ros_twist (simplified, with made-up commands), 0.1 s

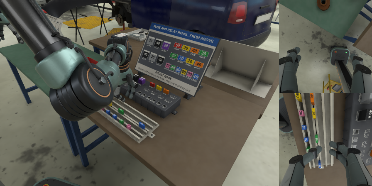R 356 -392 965, 10 -5 -99, 90 -43 11, 18, tips 0 -18 145, 12 17 147, -12 17 147. L 514 360 1084, 0 0 -100, 0 -100 0, 126, tips 0 75 145, 12 -74 147, -12 -74 147. Base. Camera -226 -625 1442, 78 23 -59, 29 -96 1

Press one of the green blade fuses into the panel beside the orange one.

right_twist: {linear: {x: -0.049, y: 0.059, z: -0.106}, angular: {x: 0.00, y: 0.00, z: 0.00}}
right_gripper: {position: 0.019}
right_thumb: {thumb_x: 0.000, thumb_y: 0.000, thumb_z: 0.000}
right_index: {index_x: 0.000, index_y: 0.000, index_z: 0.000}
right_middle: {middle_x: 0.000, middle_y: 0.000, middle_z: 0.000}
left_twist: {linear: {x: 0.000, y: 0.000, z: 0.000}, angular: {x: 0.00, y: 0.00, z: 0.00}}
left_gripper: {position: 0.126}
left_thumb: {thumb_x: 0.000, thumb_y: 0.000, thumb_z: 0.000}
left_index: {index_x: 0.000, index_y: 0.000, index_z: 0.000}
left_middle: {middle_x: 0.000, middle_y: 0.000, middle_z: 0.000}
cmd_vel: {linear: {x: 0.000, y: 0.000}, angular: {z: 0.00}}
